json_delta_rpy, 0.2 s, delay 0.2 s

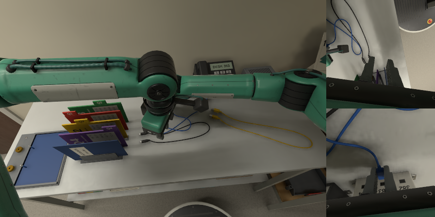R 643 89 37, 34 0 -94, -1 100 0, 14. L 403 137 232, 0 0 -100, -89 45 0, 26. Base. Camera 178 134 643, 59 -1 -80, -8 -100 -5

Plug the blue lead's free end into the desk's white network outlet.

{"right": {"position": {"x": 10.7, "y": -2.1, "z": -2.0}, "grip": 0.00}}
